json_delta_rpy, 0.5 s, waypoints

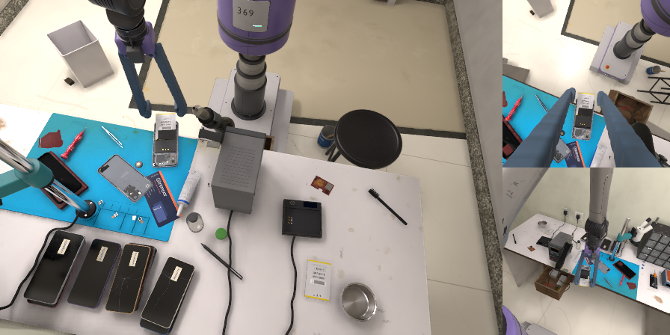R 512 -204 54, -8 -2 -100, -27 96 0, 78. Camera 1032 126 815, -44 -3 -90, -17 98 5

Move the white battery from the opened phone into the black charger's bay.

{"arm": {"position": {"x": -1.2, "y": -1.0, "z": -28.7}, "rotation": {"roll": 0.0, "pitch": 0.1, "yaw": 0.5}}}
